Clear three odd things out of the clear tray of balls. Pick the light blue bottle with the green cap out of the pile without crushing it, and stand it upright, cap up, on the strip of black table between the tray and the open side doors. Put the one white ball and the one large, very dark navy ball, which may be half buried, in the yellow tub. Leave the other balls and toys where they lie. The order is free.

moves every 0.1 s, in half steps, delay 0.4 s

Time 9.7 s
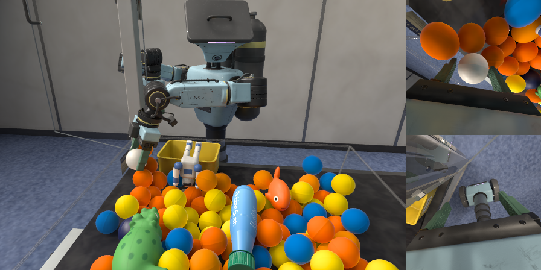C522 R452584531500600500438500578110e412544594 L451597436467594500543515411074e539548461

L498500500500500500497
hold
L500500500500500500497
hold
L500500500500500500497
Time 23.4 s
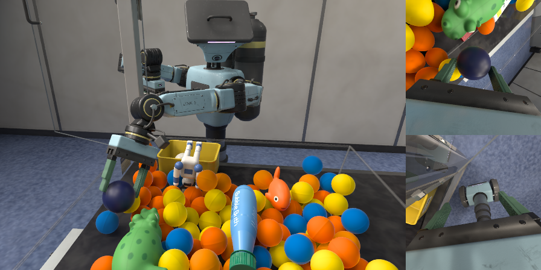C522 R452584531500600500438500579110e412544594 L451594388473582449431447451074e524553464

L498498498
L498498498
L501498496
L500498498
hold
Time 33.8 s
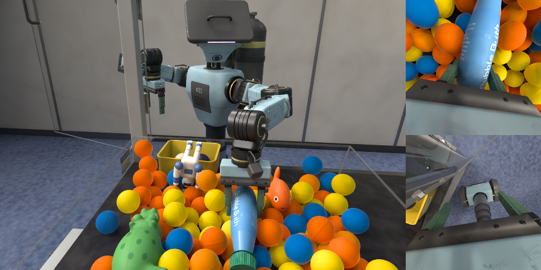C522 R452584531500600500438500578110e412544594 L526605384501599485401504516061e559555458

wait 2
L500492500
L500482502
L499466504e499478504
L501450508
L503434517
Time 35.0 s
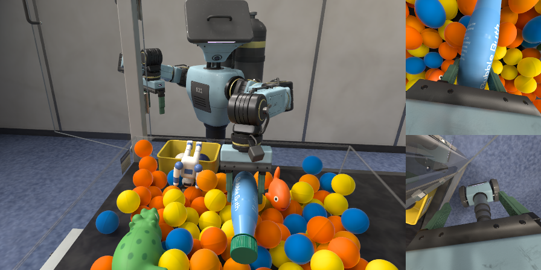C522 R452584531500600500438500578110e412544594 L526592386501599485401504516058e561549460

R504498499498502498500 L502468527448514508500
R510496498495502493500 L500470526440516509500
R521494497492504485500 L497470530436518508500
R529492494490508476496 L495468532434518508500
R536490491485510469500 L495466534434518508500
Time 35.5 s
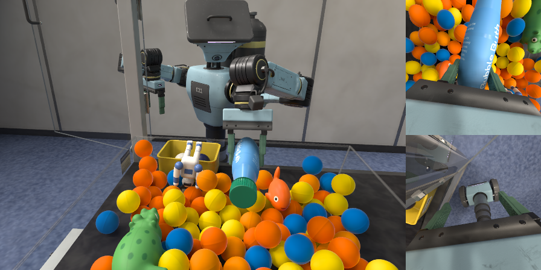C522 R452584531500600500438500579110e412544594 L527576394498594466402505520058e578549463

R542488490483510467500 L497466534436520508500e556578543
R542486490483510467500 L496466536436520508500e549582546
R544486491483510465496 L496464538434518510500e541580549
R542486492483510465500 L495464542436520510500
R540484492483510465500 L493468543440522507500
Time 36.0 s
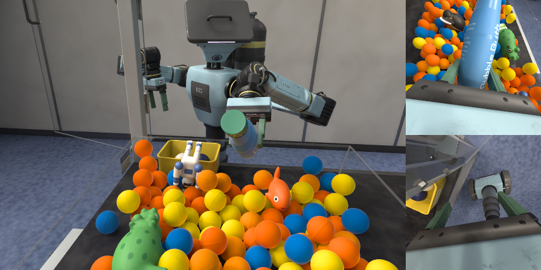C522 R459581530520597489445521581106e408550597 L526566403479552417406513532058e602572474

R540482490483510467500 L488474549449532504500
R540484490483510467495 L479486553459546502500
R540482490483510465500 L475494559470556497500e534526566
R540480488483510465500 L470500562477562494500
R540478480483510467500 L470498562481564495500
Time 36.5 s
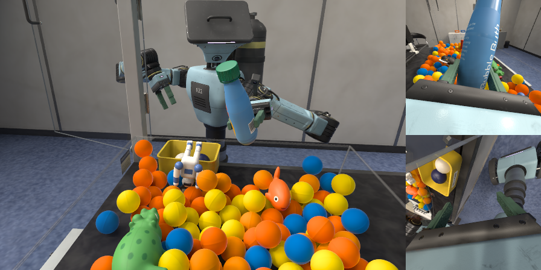C522 R471577527547583470465549580102e405559602 L525557415458497409412526540058e613591489

R539474472485510469500 L474500563483562493500
R537472467485510469496 L474500563481562493500e522400503
R538470463483510467500 L472502564481564493500e501420482
R538470461483510467500 L473504567483566491500e487442468
R539468460483510467500 L477506567483568491500e479460456
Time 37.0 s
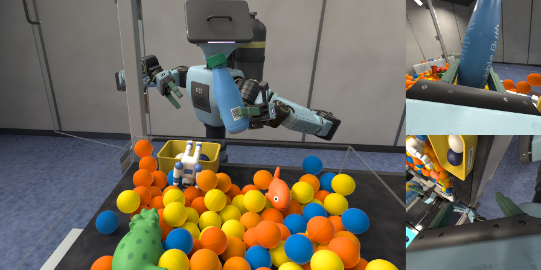C522 R482571523566559453491568573097e404570603 L518556432418479447444542572058e624582503

R538468461483510465496 L481506568481566491500
R536468461483510465500 L481506568481566493500
R536466461483510467500 L481506568481566493500
R536466461483512467500 L484506566481566491500
R536468463483510467497 L488506565483566491500
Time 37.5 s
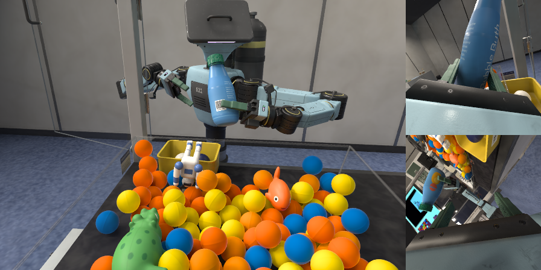C522 R492563513575528440520577561089e407579597 L512557451402482508496558581058e621568495

R534472467485508469500 L490506561483562493500
R527476472488508474500e550566465 L492506551485552496500
R517482480491506482500 L496504536488538496500
R510490489493504491500 L499500522494522497500
R503496496
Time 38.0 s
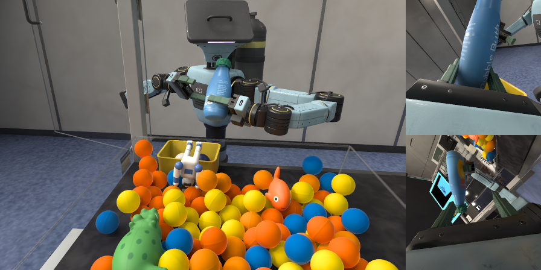C522 R502554502572495431549575545086e416591587 L509559469425495566545569557058e607566478

L500500502500502500500
hold
hold
R507498493500500500497
R517494482
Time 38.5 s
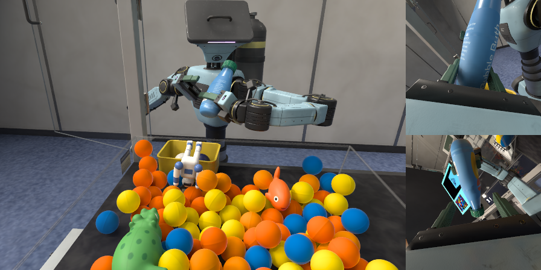C522 R505550498568482429559571539086e422598584 L508560476443502582559571539058e601567473

R531488468
R543484458500500502497
R548484455
R545486456500498502500
R536488461
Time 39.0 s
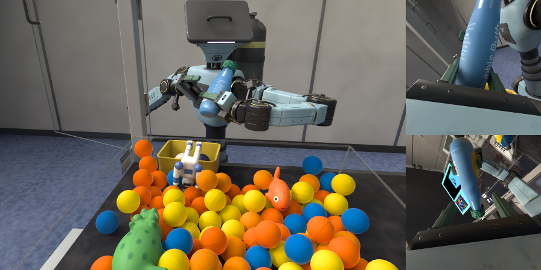C522 R507550497568482429559571539083e424598582 L508560476443502582559571538058e601567473

R529492470
R521496481
R512496488
hold
R500500498
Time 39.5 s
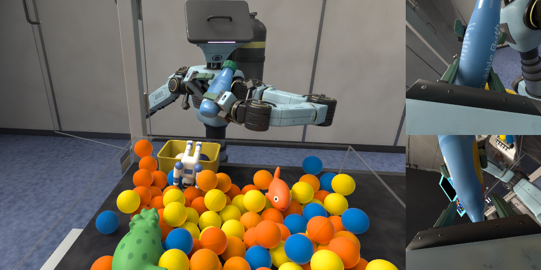C522 R518546485569483430557572539080e434592570 L508560476443502582559571539058e601567473

R500502500500502500497
R500500500
R500500500500500500497
hold
R498500500500500500497
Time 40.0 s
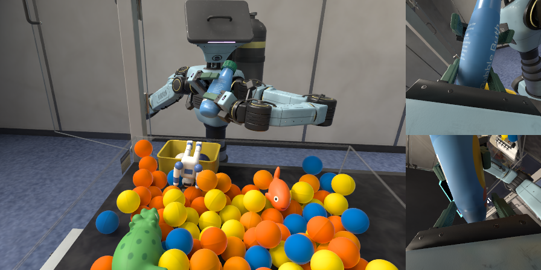C522 R521545482569483430557572539080e438592567 L508560476443502582559571539058e601567473

hold
R500500500500500500497
hold
R500500500500500500497
hold
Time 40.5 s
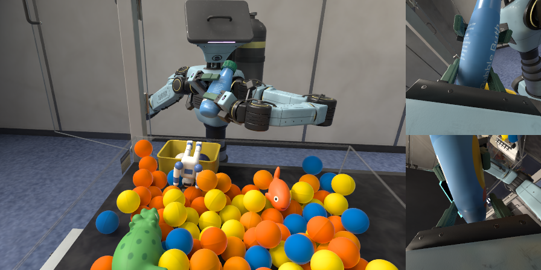C522 R521545482569483430558572539072e437592567 L508560476443502582559571539058e601567473

R500500500500500500497
hold
R500500500500500500497
hold
R500500500500500500497
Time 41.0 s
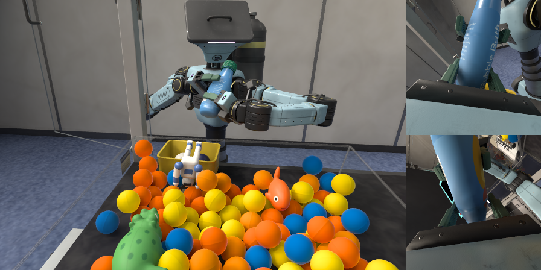C522 R521545482569483430558572539063e437592567 L508560476443502582559571539058e601567473

hold
R500500500500500500497
hold
hold
R500500500500500500497
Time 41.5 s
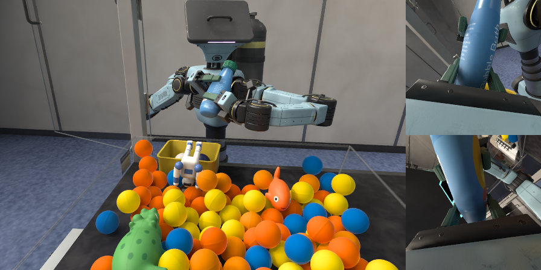C522 R521545482569483430558572539057e437592567 L508560476443502582559571539058e601567473

hold
hold
L500500500500500500516
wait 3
L500500500498498498500
L500498502494494497500
L501496504489486494500
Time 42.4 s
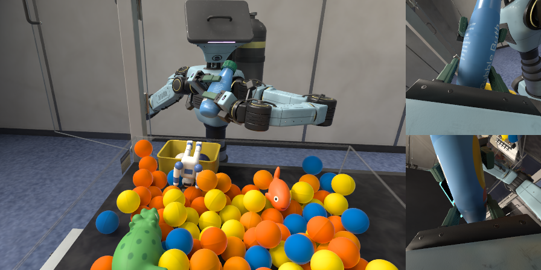C522 R521545482569483430558572539055e437592567 L508560476443502582559571539074e601567473

L503496507483478489500
L505494507478472486500
L505492507474468484500
L505494507474466484500
L505494507476468484500
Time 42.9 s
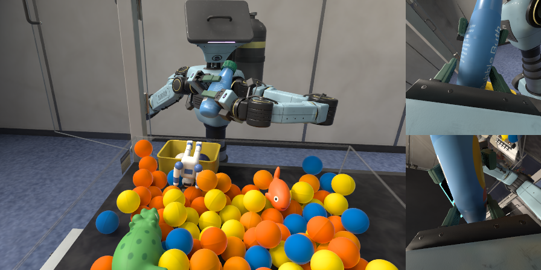C522 R521545482569483430558572539055e437592567 L508560477439507579559571539074e603566475

L505494505481476489500
L504496503487484492500
R500500500 L502498500493490495497
hold
L500500500500500500497
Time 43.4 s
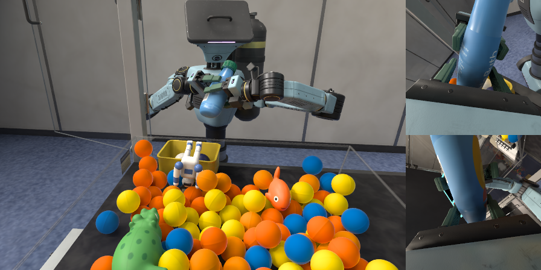C522 R521545482569483430558572539055e437592567 L510558479423533554558572539074e613565484

hold
L500500500500500500497
hold
L500500500500500500497
hold
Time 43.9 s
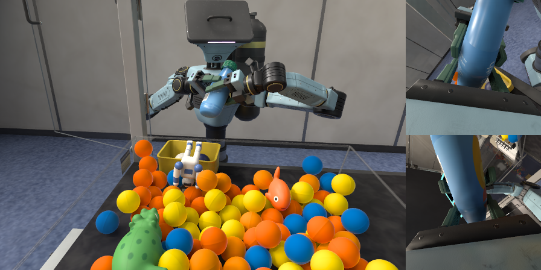C522 R521545482569483430558572539055e437592567 L510557479420539545557572539068e615565486

L500500500500500500497
hold
L500500500500500500497
hold
hold
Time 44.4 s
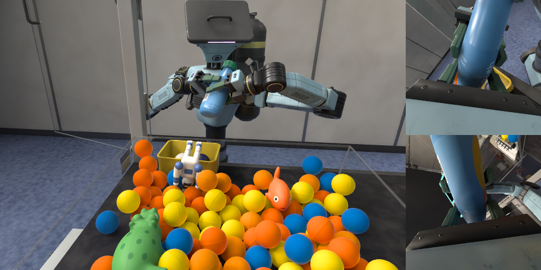C522 R521545482569483430558572539055e437592567 L510557479420539545557572539062e615565486

hold
hold
hold
R500498500500500500533
hold
R500500500
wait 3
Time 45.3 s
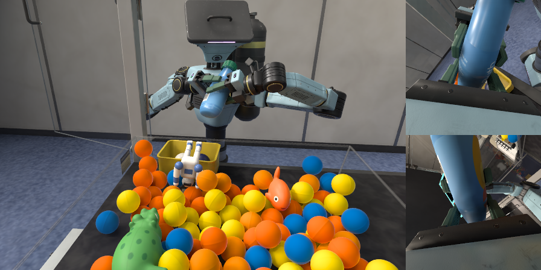C522 R521545482569483430558572539060e437592567 L510557479420539545557572539058e615565486

R497502504
R490504511
R478506523e475506520
R464508535 Le498502498
R452512545 L506504503502498502500
R443516552 L516508502507496505500
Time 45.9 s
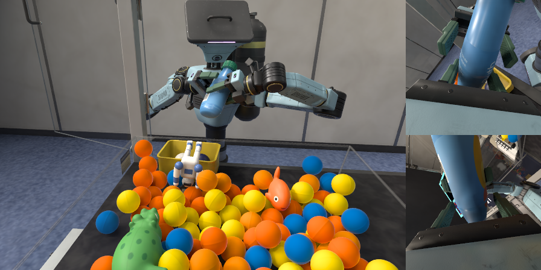C522 R521545482569483430558572539088e437592568 L510557479420539545557572539058e615565486

R439516553 L534518505515490508500
R439516551 L551530508524482514500
R449514541 L566538508529476519500
R465512527 L574540508533474521500
R482506513 L578542508535472522500
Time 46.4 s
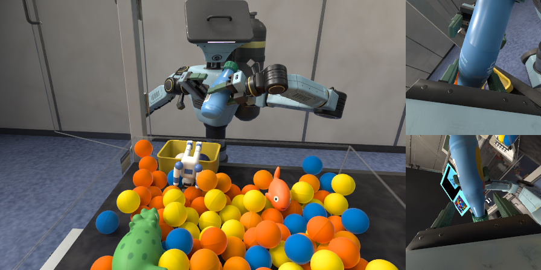C522 R510548492569483429558572539088e427595577 L512558479419537545555572542058e617566489

R493502505 L578544508535472522500
L566538506529478519500
L542524501521486509500
R498500498 L527516496514490502500
L524514500512494502500e506468529
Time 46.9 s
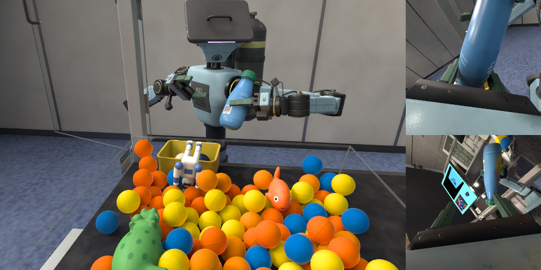C522 R499552502569483430558572539088e416595590 L529568481406510532531564571058e631573519

Re496496501 L524514500512494502500e506400515
L523514497512492502500e500356502
L528516492514490498500e482344483
R500502500 L537518486520486491500e464342472
L544520481525484486500e446348457
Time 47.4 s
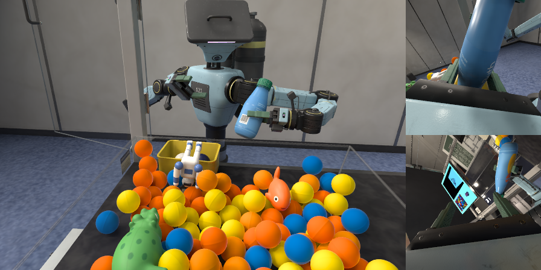C522 R498551502569483430557572539088e416595590 L541575482402496518513550585058e633576536

R500500500 L548522475529482482500e432362445
L553526470532482477500e423384437
L557528471534480475500e430416442
L557530471534480475500e448446457
L550540476530484478500e473478467
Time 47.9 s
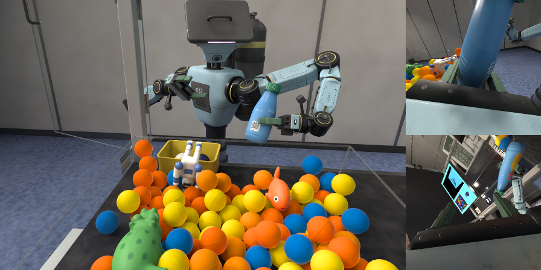C522 R499552502569483430557572539088e415595590 L552580478400501504504532595058e622527528

L537552482523488485500e493504469
L520562489513492492500e509524467
L507570497e519538467
L500570500
L500560500
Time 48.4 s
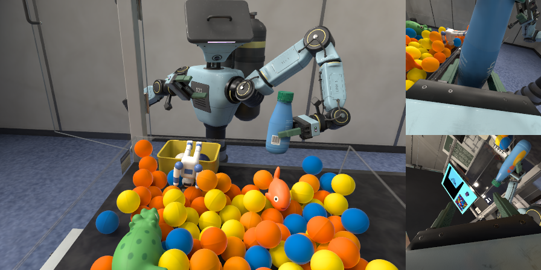C522 R498552502569483430557572539088e415594590 L566587471403522491492506599058e611515518

L500538500
L500516500
L500504500500500498500
hold
hold
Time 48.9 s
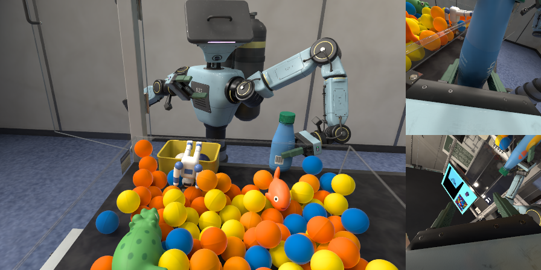C522 R499552502569483430557572539088e415594590 L568606469404526489489500599058e615526509

L500502500
L502508500500500498500
L502514500
L500516502498500498500
L502514500
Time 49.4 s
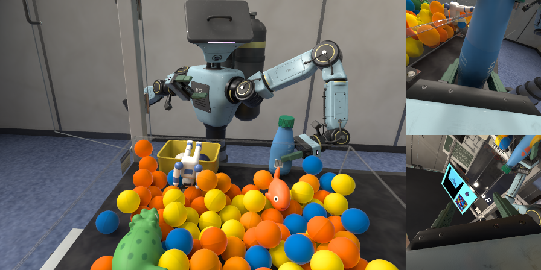C522 R499552502569483430557572539088e415594590 L568607469404527489489501599058e615526509

hold
L500510498
hold
L500508498500500498529
hold
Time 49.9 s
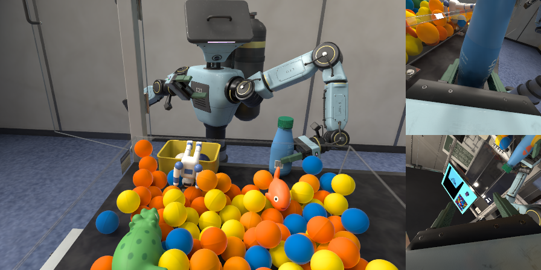C522 R498552502569483430557572539088e415594590 L568609470404527489489501599059e616527508

L500506500
hold
hold
L506496501
L514494500
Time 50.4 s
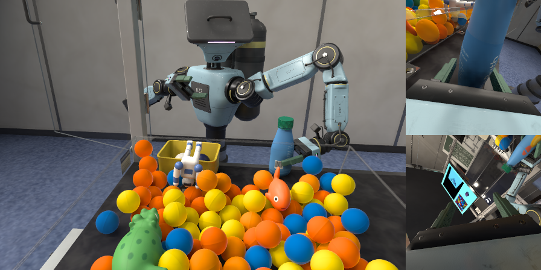C522 R499552502569483430557572539088e415594590 L569610469405528489489501599081e616528508

L528486504
L541478507
L556470507e494484511
L566464508
L567460509
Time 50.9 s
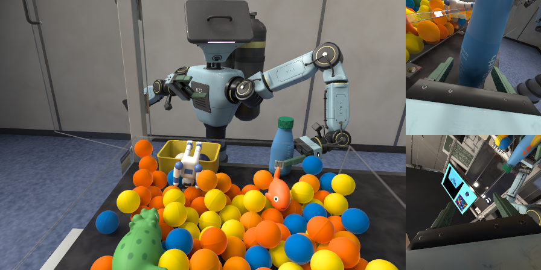C522 R499552502569483430557572539088e415594590 L572609470405528489489501599088e616527509

L566456508
L554462506
L538474506
L520486503
hold
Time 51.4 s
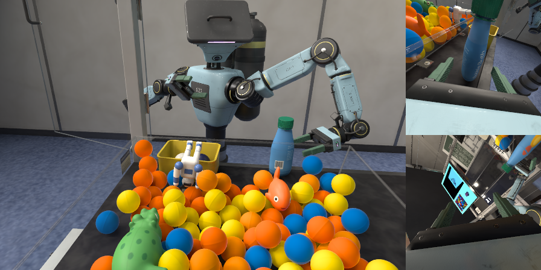C522 R499552502569483430557572539088e415594590 L587600472405528489489501599088e615523512

L500500500
hold
hold
hold
hold
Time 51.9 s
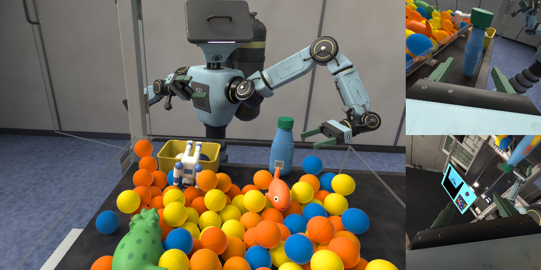C522 R499552502569483430557572539088e415594590 L594595473405528489489501599088e616522515

hold
hold
hold
hold
hold
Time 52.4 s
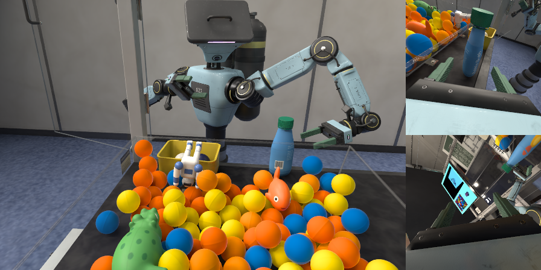C522 R499552502569483430557572539088e415594590 L594595473405528489489501599088e616522515

hold
hold
hold
hold
hold
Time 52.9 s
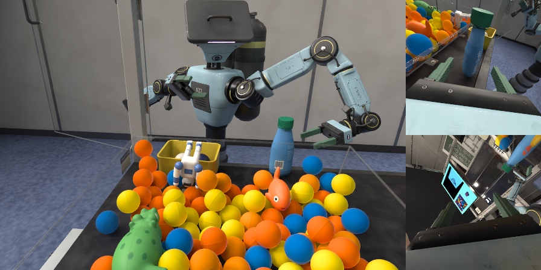C522 R499552502569483430557572539088e415594590 L594595473405528489489501599088e616522515

done
